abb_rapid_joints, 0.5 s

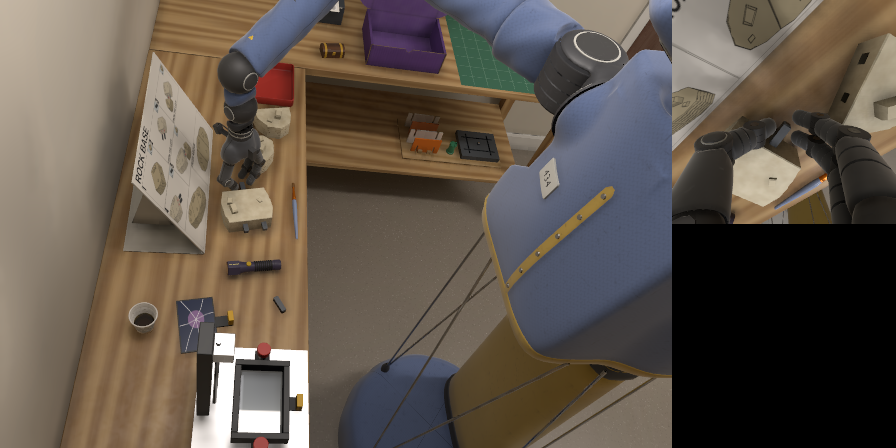R joints 88 58 -120 101 -62 -5 -93, 655 -463 41, -5 0 -100, -71 -70 4, 20, tips 0 -22 177, 15 20 178, -15 21 178. Torso joints 850. Base. Camera 722 578 1290, -20 -58 -79, -98 9 18
MoveAbsJ [87.8,58.1,-119.7,100.8,-61.5,-5.2,-93.1], vmax, fine, tool0;
g_MoveTo 19.7;
Set_thumb [0.0,-21.9,176.7];
Set_index [15.2,20.0,178.0];
Set_middle [-15.2,20.5,178.2];
Set_torso [850.3];
Set_base [0.0,0.0,0.0];

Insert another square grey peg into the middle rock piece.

MoveAbsJ [93.3,61.6,-120.1,108.2,-62.4,-7.9,-102.0], vmax, fine, tool0;
g_MoveTo 70.9;
Set_thumb [0.0,-51.0,176.8];
Set_index [15.2,49.9,178.0];
Set_middle [-15.2,49.3,178.2];
Set_torso [847.7];
Set_base [-0.1,0.0,0.0];
